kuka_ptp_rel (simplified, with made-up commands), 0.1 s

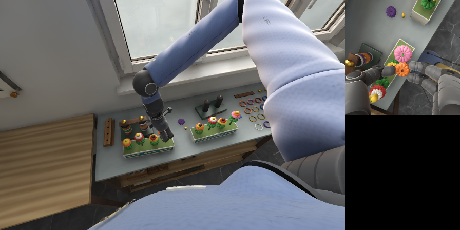R joints 95 21 -118 131 -71 -14 -8, 496 -58 957, 4 -6 -100, -91 -42 -1, 27, tips 0 -27 158, 15 23 160, -15 22 161. Torso joints 846. Base. Head -15 55. Camera 127 -23 1651, 55 -15 -82, -26 -97 0

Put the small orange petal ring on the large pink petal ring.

PTP_REL {A1 -0.08, A2 0.92, A3 -0.25, A4 -0.17, A5 0.17, A6 -0.21, A7 -1.11}
GRIP(12.6)
